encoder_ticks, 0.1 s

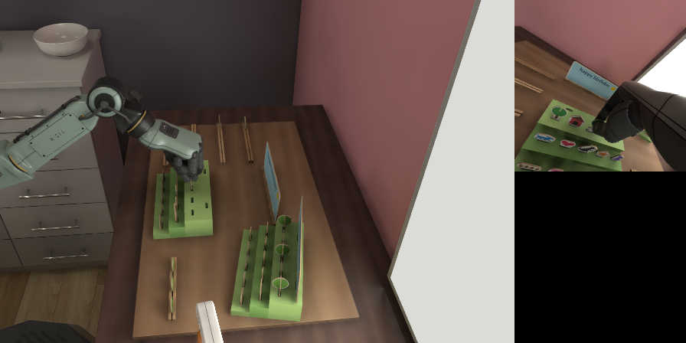R joints 39 3 119 -14 -79 19, 465 -351 104, 9 -10 -99, 49 -86 13, 0, tips 19 48 148, 23 63 150, 8 54 76, -13 51 67. Torso joints 719. Base. Camera -143 -947 797, 65 43 -63, 58 -82 3
2491,2082,3399,1891,1147,2265,0,19,48,148,23,63,150,8,54,76,-13,51,67,719,0,0,2048

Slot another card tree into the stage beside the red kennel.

2491,2082,3394,1890,1151,2267,0,22,60,144,25,51,146,8,53,76,-13,51,68,719,0,0,2048
